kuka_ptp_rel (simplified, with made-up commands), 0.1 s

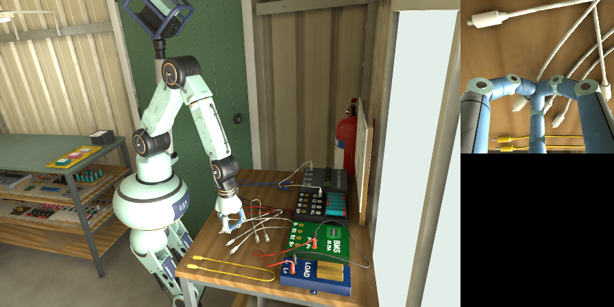R joints 23 30 123 7 22 0, 361 -162 22, 0 1 -100, 87 -50 -1, 0, tips 0 -11 133, 6 3 134, -5 3 133. Torso joints 299. Base. Camera 714 -1019 711, -33 86 -39, 94 32 -9

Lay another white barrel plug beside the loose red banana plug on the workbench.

PTP_REL {A1 -0.98, A2 -1.74, A3 1.86, A4 -0.34, A5 -0.01, A6 6.64}
